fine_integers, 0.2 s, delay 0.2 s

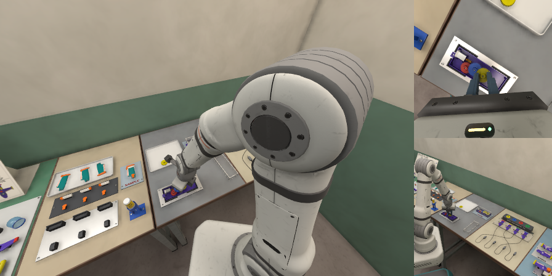R 289 303 844, 9 23 -97, 93 -36 1, 17. Base. Camera 5 159 1442, 71 8 -70, 11 -99 0
28881,30314,84384,-24633,-16915,-3158,1686,0,0,0

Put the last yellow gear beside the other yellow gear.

30118,31577,87281,-24767,-16690,-3078,2086,0,0,2
